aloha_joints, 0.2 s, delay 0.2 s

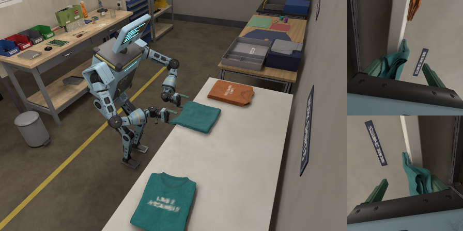R joints 51 21 -61 95 -60 -58 1, 594 -98 824, 100 0 1, 1 -1 -100, 97. L joints 91 27 -115 97 -34 -86 31, 593 123 825, 100 1 0, 0 1 100, 97. Torso joints 407. Base. Camera 1237 -1331 2013, -36 68 -64, 89 45 -3
[1.586, 0.463, -2.007, 1.700, -0.598, -1.505, 0.539, 0.88, 0.894, 0.372, -1.073, 1.654, -1.043, -1.013, 0.023, 0.88, 0.407, 0.000, 0.000, 0.000]

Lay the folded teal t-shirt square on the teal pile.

[1.598, 0.473, -2.000, 1.730, -0.590, -1.511, 0.519, 0.67, 0.908, 0.384, -1.085, 1.685, -1.016, -1.034, 0.002, 0.67, 0.406, 0.000, 0.000, 0.000]
